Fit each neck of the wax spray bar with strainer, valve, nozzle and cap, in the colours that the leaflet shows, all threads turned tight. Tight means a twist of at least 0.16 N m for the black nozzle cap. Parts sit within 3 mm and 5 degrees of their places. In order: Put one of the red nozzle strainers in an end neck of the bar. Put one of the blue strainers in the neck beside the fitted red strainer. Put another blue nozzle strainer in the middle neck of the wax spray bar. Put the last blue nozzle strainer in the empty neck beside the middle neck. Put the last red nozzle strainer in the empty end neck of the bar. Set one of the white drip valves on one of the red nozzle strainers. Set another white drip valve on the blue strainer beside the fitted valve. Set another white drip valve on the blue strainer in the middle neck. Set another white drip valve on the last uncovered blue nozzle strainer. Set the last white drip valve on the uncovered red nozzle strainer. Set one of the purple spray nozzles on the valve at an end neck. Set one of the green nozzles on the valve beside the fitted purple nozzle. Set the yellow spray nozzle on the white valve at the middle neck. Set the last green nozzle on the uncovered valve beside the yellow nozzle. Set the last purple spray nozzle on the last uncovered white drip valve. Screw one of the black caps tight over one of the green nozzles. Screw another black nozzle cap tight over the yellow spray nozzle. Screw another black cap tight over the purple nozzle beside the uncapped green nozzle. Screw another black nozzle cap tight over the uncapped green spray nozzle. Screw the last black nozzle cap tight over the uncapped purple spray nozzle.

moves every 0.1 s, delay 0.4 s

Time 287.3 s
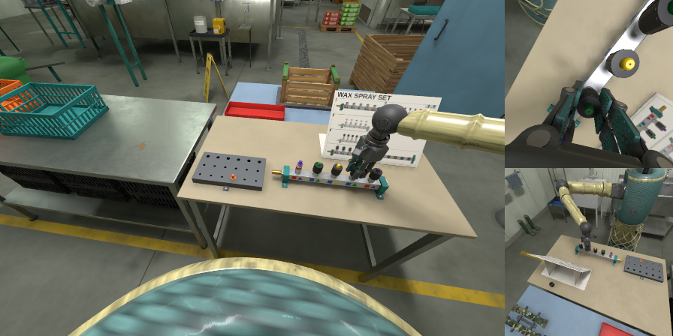C548 R597639370500600500498500600030e670550279

hold
hold
R500499500500500500513
hold
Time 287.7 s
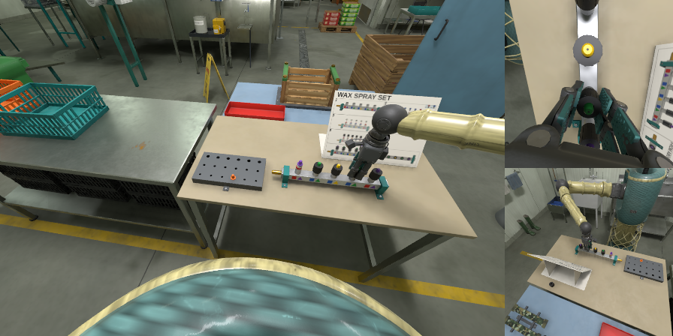C548 R597639370500600500545500589030e670550278

hold
R499500499
R499500499500492500500
R499500500500472500500
R499499500500456500500
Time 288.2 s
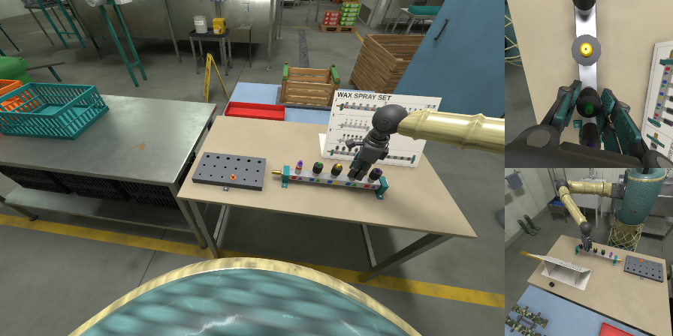C548 R597639370500600500545500589043e670550278

R499499500500451500500
R499500500501451500500e502505498
R499500500501451500500
R500500500500451500500
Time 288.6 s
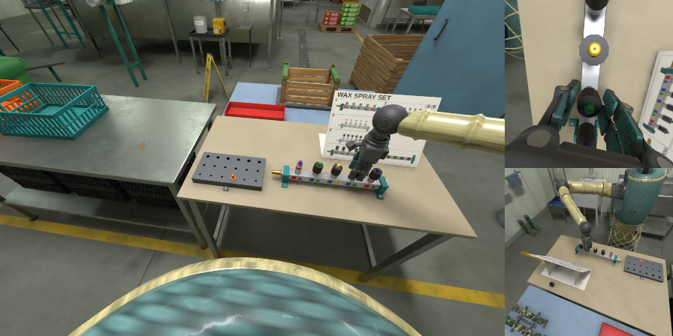C548 R597639370500600500518500598043e670550279

R500499500500451500500
R499500500501451500500e501506500
R499500500501451500500
R500500500501450500500
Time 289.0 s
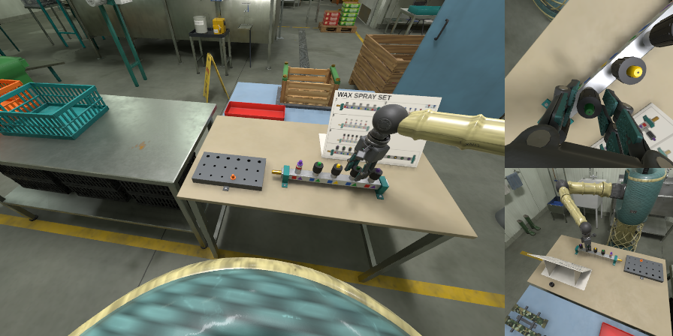C548 R597639370500600500446500584043e670551278

R500499500501450499500
R499499499501451499500
R499499500500451500500e501504500
R500500500500451500500
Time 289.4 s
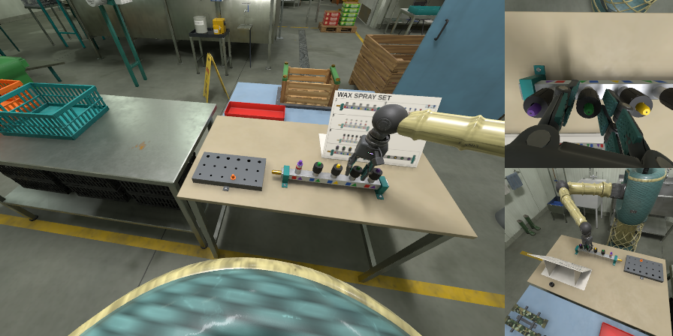C548 R597639370500600500403500524043e671552278

R500500500500450500500
R499500500501450500500
R499499500501451500500
R500500499500451500500e502505498
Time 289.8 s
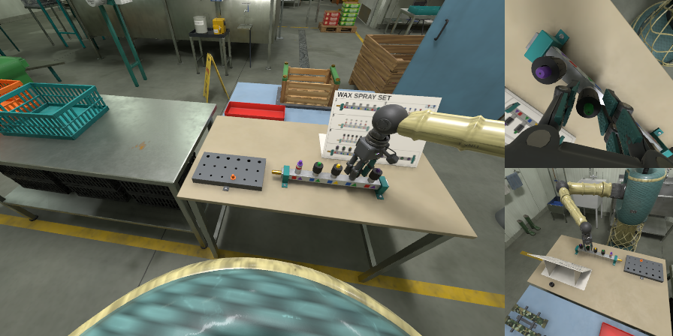C548 R597639370500600500413500450043e671553278

R500500500500451500500
R500500500501451500500
R499499500501451500500
R499499500501450499500
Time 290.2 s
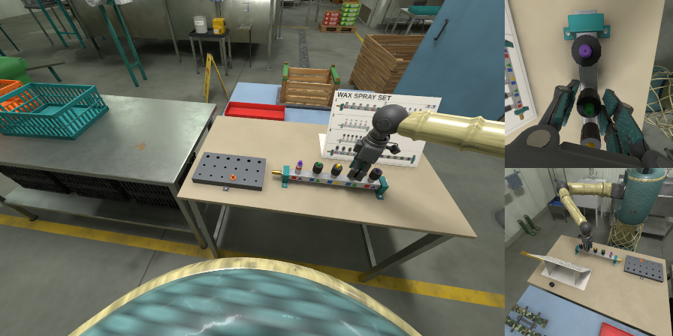C548 R597639370500600500472500404043e671554278

R499499500501450499500e500504501
R499500500500451500500
R500500500500456500500
R499500500500474500500
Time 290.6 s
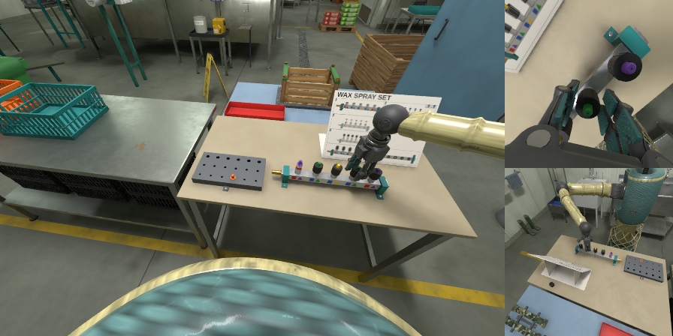C548 R597639370500600500546500411043e671555278

R499500499500492500500
hold
R500499500500500500477
hold
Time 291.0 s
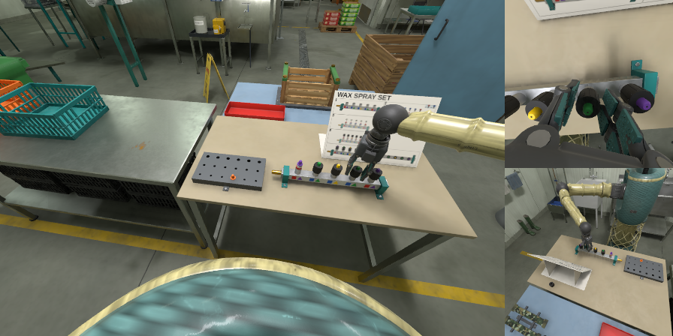C548 R597639370500600500591500460043e672556278

hold
hold
R500500500500505500500
R500500500500523500500
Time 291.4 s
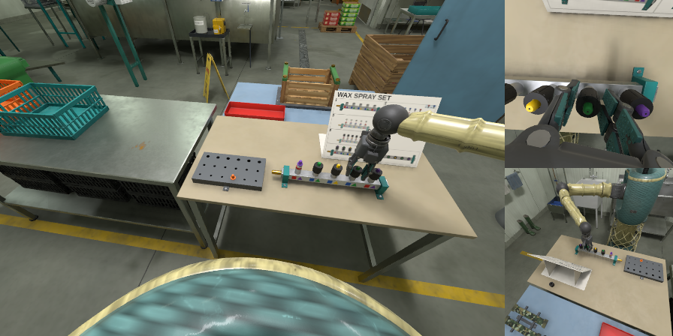C548 R597639370499600500593501462032e672556278

R500500500500541500500e499500501
R500500500499549500500
R500500500499550500500
R500500500499549500500e500499500
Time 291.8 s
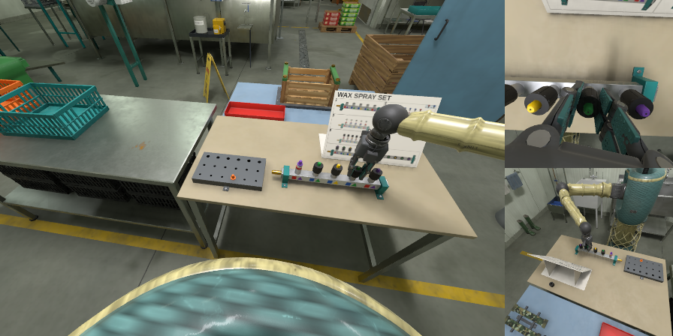C548 R597639370499600500589500455030e672555278

R500500500499550500500
R500500500499550500500
R500500500499549500500e500498500
R500500500499549501500
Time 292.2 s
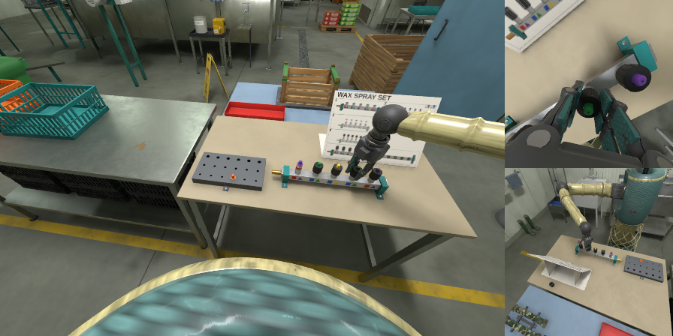C548 R597639370500600501536501407030e672555278

R500500500499550501500
R500500500499550501500e499499501
R500500500499550501500
R500500500499550501500
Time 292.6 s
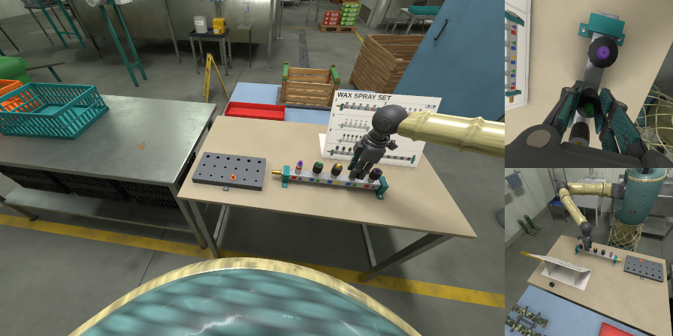C548 R597639370501600501462501407030e671554278

R500500500499549502500e500500500
R500500500499549502500
R500500500499550502500
R500500500499550502500
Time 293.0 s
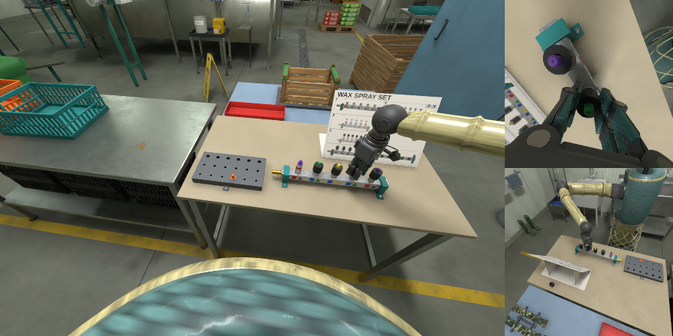C548 R597639370501600501408502460030e671552278

R500500500499550502500e502501497
R500500500500550502500
R500500500500549502500
R500500500500549502500
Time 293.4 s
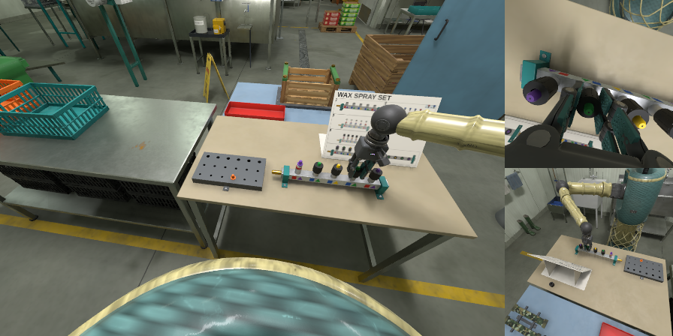C548 R597639370502600500406502534030e670551279

R500500500500548501500e501501498
R500500500500541501500
R500500500500533501500
R500500499500524501500
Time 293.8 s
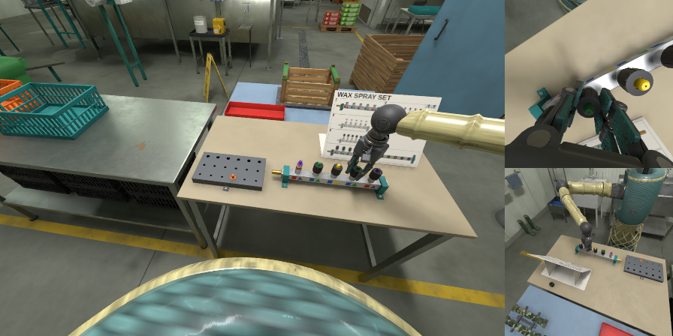C548 R597639370501600500456501590030e670550279

R500500499500517501500
R500500500500512501500
R500500500500507501500
hold
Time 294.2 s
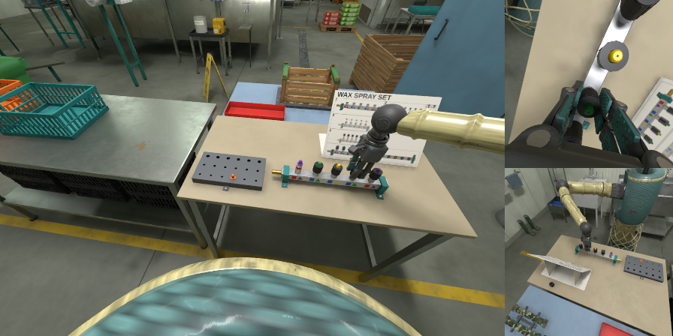C548 R597639370501600500511500599030e670550279

R500500500500502501500
hold
hold
R500500499500500501516
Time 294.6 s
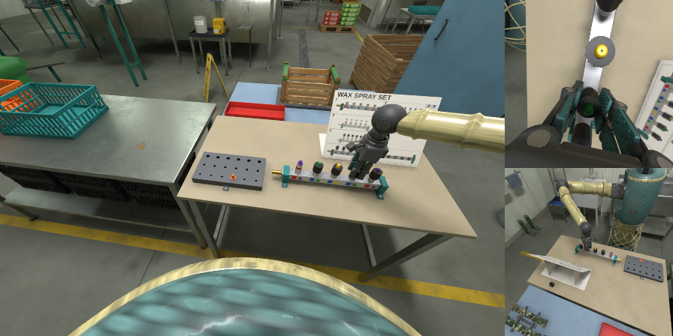C548 R597639370501600500526500597030e670549279

hold
hold
hold
hold
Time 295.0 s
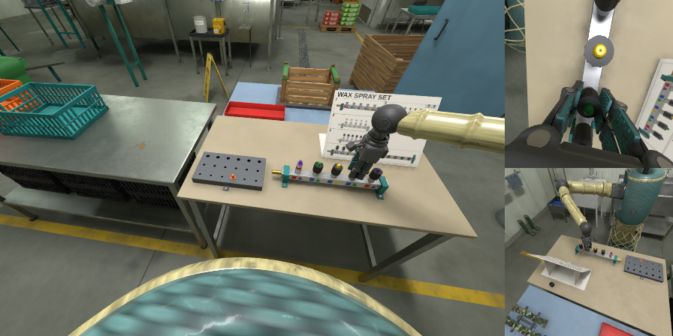C548 R597639370501600500527500596030e670549279

hold
hold
R499492500
R499484500
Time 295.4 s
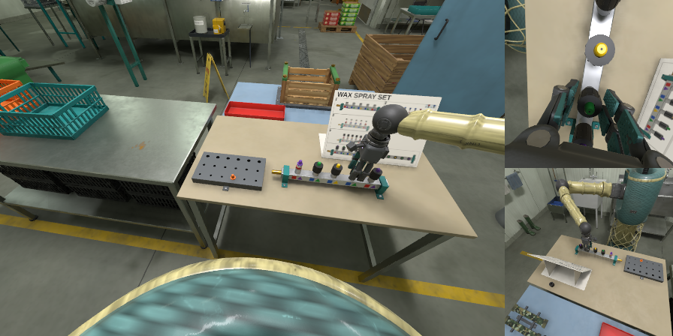C548 R597639370500600500527501596046e670549278

R499475500
R500469502500497500506
R507467514500484500500e498493501
R514467526500471500500e496495507
R517469533500465500500
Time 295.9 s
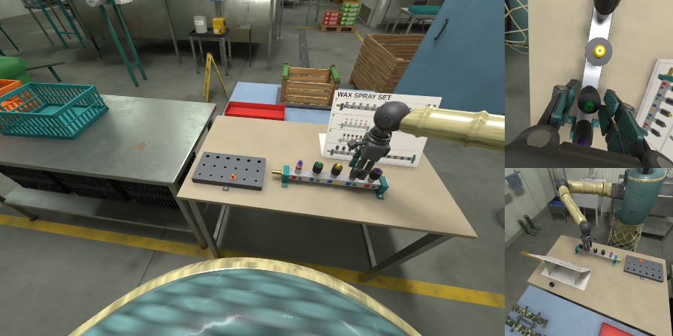C548 R597635370500600500527501596046e670547277

R518470536501463499500
R519471536501463499500
R519471536501463500500
R519473536501463500500
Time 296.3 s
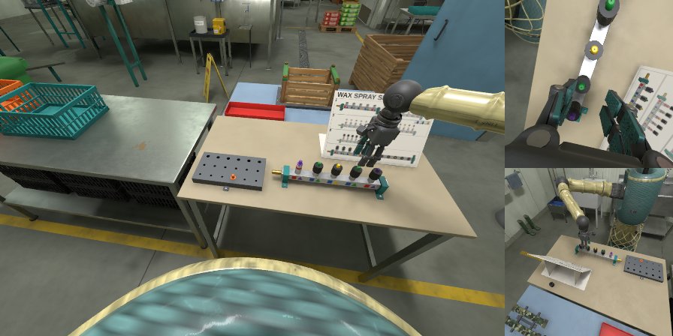C548 R601620378499600499497501600052e668544280

R519473537501463499500e488497520
R519473537501463499500
R520474537501463499500
R520474537502463499500
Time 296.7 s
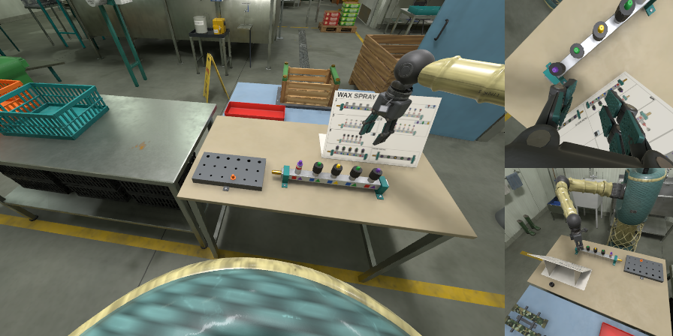C548 R610608394499600499443500582052e663541287

R519474538502466499500
R520476538501479499500
R520477539
R519479537
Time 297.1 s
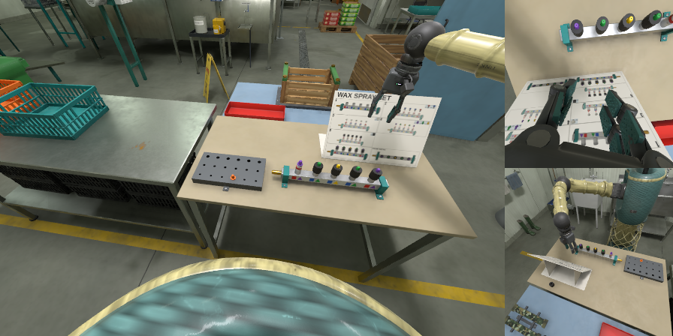C548 R619596411500600499408500539052e656539297

R517482534
R514490526
R509498518
R505501509
